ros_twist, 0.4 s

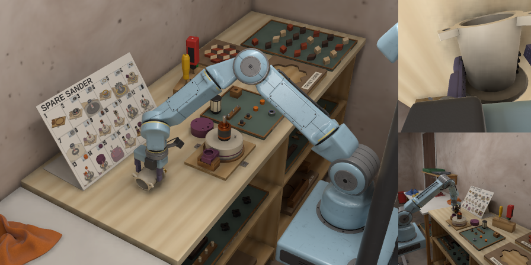R 601 204 860, 0 3 -100, 100 0 0, 72. Base. Camera -183 1172 1948, 44 -67 -60, -84 -54 -1

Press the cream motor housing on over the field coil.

twist: {linear: {x: 0.000, y: 0.000, z: 0.000}, angular: {x: 0.00, y: 0.00, z: -0.02}}
gripper: {position: 0.032}
cmd_vel: {linear: {x: 0.000, y: 0.000}, angular: {z: 0.000}}
